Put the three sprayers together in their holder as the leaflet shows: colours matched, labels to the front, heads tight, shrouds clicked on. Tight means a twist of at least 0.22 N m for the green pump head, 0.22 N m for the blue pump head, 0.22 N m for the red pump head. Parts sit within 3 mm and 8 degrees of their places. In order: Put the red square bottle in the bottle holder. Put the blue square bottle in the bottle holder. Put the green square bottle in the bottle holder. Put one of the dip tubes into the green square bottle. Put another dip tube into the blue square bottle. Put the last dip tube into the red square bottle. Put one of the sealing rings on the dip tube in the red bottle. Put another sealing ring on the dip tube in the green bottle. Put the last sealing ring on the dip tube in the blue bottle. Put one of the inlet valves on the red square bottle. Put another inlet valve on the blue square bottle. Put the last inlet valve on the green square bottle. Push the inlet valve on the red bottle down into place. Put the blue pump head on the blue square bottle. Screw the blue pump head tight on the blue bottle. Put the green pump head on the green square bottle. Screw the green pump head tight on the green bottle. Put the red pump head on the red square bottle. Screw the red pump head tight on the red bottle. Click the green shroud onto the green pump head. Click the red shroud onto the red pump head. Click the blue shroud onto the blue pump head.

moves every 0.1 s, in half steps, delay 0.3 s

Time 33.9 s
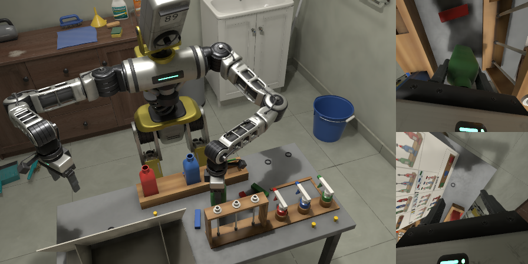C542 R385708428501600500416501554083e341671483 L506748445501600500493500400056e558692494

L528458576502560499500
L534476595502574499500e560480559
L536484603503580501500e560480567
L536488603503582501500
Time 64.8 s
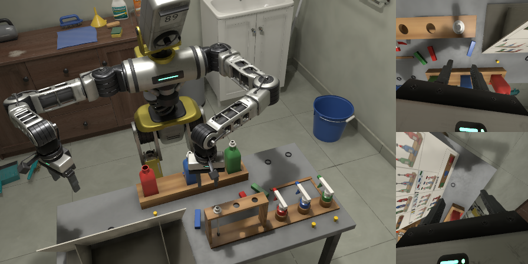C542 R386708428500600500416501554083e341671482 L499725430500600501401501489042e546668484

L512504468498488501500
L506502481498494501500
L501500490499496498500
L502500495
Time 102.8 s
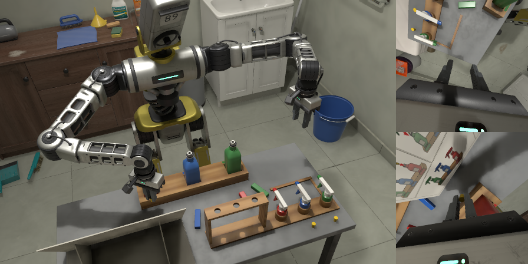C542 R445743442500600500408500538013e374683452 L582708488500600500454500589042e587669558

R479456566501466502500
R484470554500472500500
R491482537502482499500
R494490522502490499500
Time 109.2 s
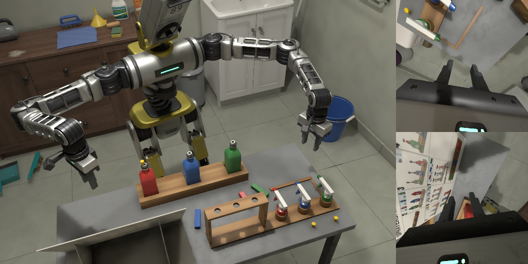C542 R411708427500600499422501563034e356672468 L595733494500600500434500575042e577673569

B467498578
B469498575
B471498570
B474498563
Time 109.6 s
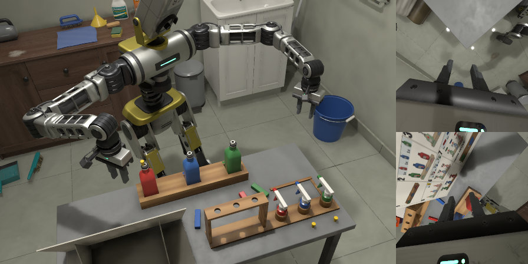C542 R434708433501600499410501543034e372672460 L598733540500600500418500558042e563673609

B478499554
B482499545
R499502498 L501500497 B486499534
B490500523
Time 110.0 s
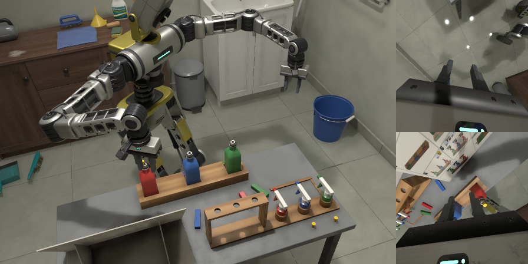C542 R453707442501600500403501524034e385672456 L591733580500600499408500540042e544673639

R497500499 B495500512
R499500498 L501500497 B504500508
R499500498 B517500515
R504502498 B531501529
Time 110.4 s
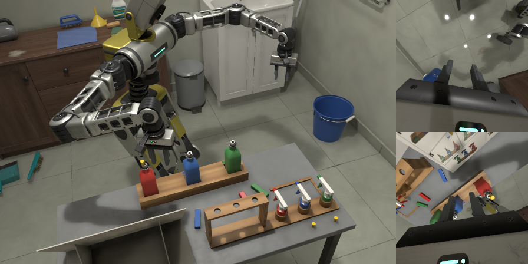C542 R460708447501600500401501515034e391672455 L586732597500600500405500532042e536673649

R507502501501500502500 L504504503 B543502544
B553503554
R503500501 B559503560
B561503561
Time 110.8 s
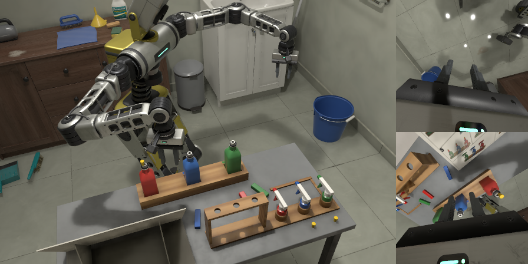C542 R476708445501600500400501509034e411672447 L592732602500600500403500526042e540673652

B560503560
B554503555
B545502546
B533502534
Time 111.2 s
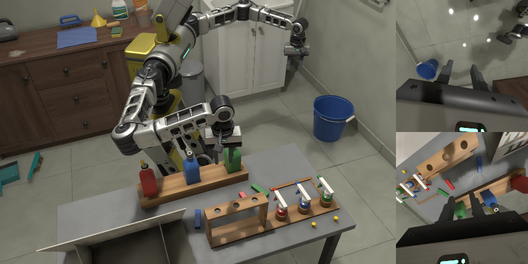C542 R528708446500600500401500489034e459672436 L611732624500600500400500506042e549673661

B520501520
L499498498 B507500506
R495500498 B500500494
B500500486
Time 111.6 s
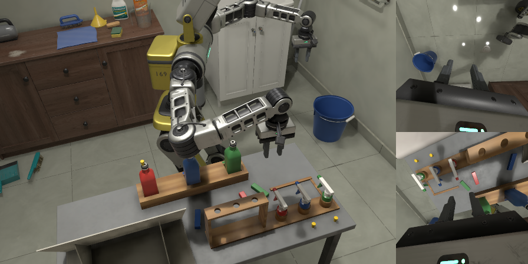C542 R557708451500600500402500479034e489672434 L620733637500600500400500495042e554673667

B502500479
R502500499 L504502498 B504500472
R499500498 B505500465
B505499458
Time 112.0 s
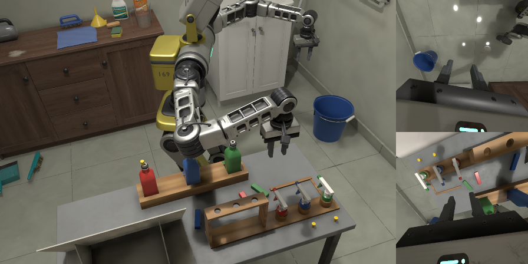C542 R552708448501600500402500482034e484672433 L622733631500600500400500499042e558673664

B506499451
B507500444
R499500498 B507500439
L502500499 B507500434
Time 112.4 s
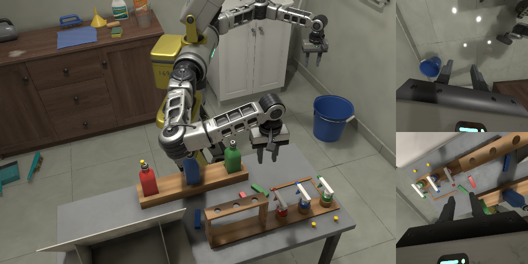C542 R541708441500600500400500492034e470672433 L630733616500600500400500509042e572673653

R497500499 B508499429
L499500498 B509499425
L499500498 B509499422
B509500419
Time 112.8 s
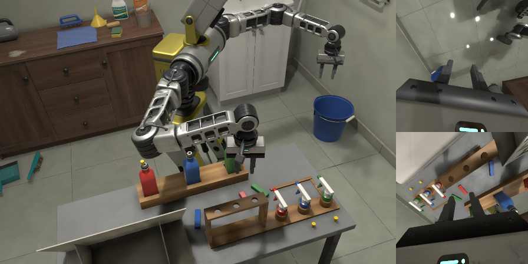C542 R520708430501600500401501511034e447672437 L640732585500600500404500527042e590673632

B509500417
B509499416
B510499415
B510499415
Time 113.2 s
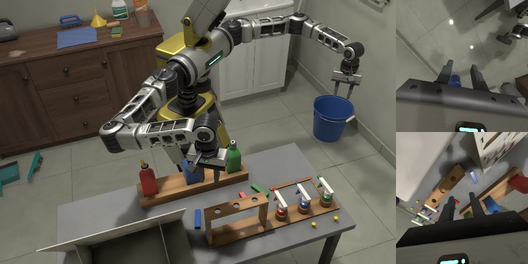C542 R491708423501600500406501534034e421672447 L644732546500600500413500549042e607673602

B510499416
B509499418
B509500420
B509500423
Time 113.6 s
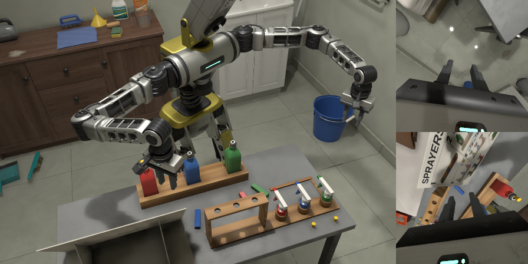C542 R459708423500600500418501557034e397672464 L638733503500600500428500570042e616673567

B508499426
B508499430
B507499435
B507500441
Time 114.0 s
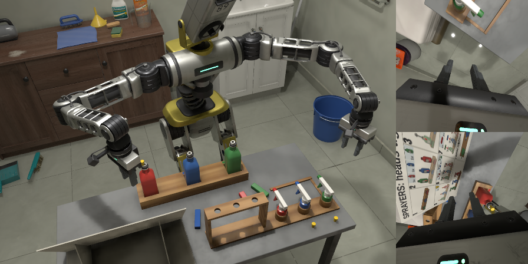C542 R430708431500600500433501574034e380672484 L623733466500600500447500585042e617673534

B506500447
L501500502 B505500453
R502500499 B504500459
B504500466
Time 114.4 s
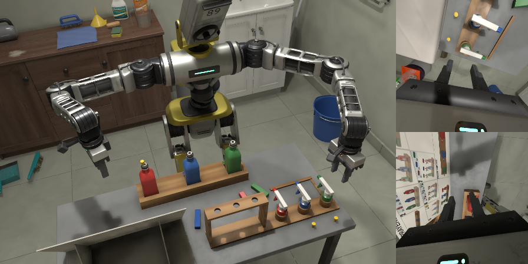C542 R408708442500600499448501586034e370672502 L604732440500600500464500593042e612673509

L503500501 B503500473
B502500481
B501500489
R502500499 L501500502
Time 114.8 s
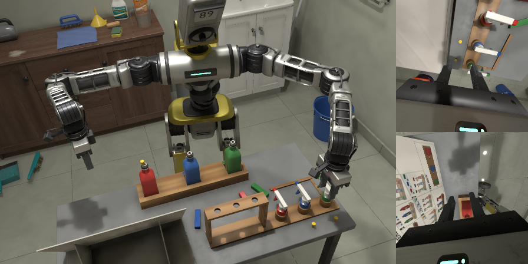C542 R396708451500600500459501591034e365672514 L590733425500600500475500597042e607673495

hold
hold
L500500500
hold
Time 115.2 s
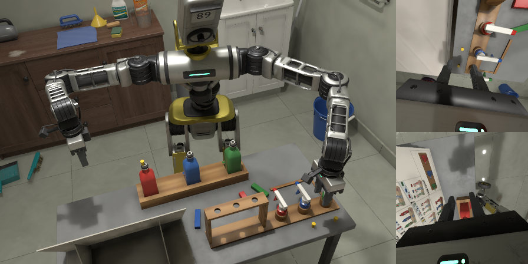C542 R394708452500600500461501592034e365672516 L588732423500600500477500597042e606673493

hold
L500510500500488500500
L500522500500474500500
L500540500500458500500
L501554502500442500503
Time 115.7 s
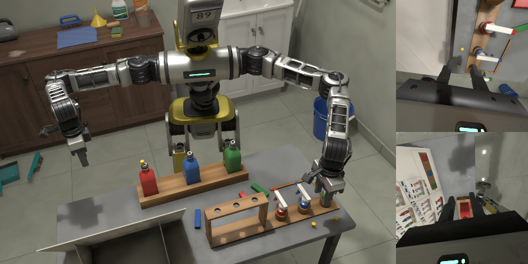C542 R394708452500600500461500592034e365672516 L588734423500600500471500596042e606673493

L499568503500426500500
L498574501500416500495
L500574500500416500500e490524490
L500570500500422500500
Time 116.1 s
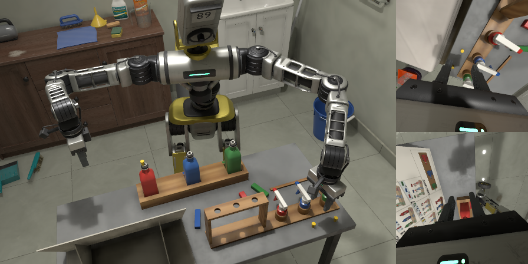C542 R394708452500600500461500592034e365672516 L588746424500600500431500573043e606678493

L499558503500434500500
L501544502499448498500
L500528500499464498500
L500518500500478500500
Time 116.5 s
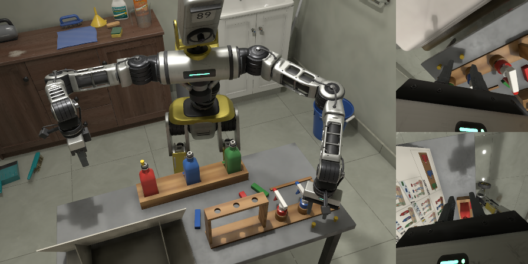C542 R394708452500600500461500592034e365672516 L588760424500600500404500527040e603683491

L500510500500490500500
L500506500500496500500
L500502500500498500500
hold
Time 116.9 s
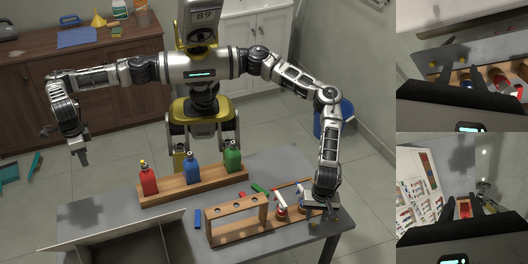C542 R394708452500600500461500592034e365672516 L588764424500600500401500513040e602686491

hold
L501510502
L501522502
L501530502
L500532500
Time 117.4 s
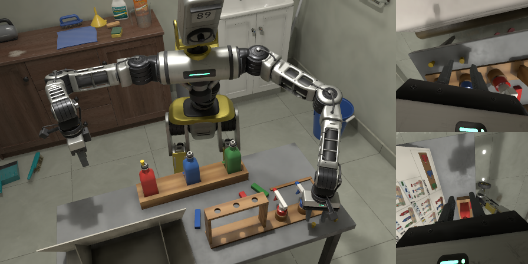C542 R394708452500600500461500592034e365672516 L588764424500600500401500512040e602686491

L497526499
L499516498
L500508500
hold
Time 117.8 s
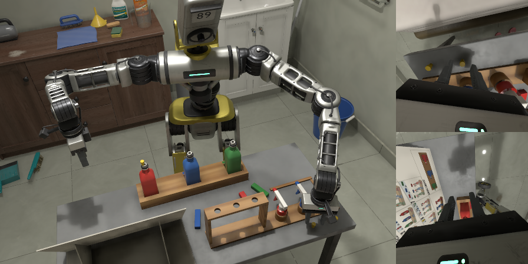C542 R394708452500600500461500592034e365672516 L588770424500600500401500512040e601689490

hold
L500500500500500500470
hold
hold
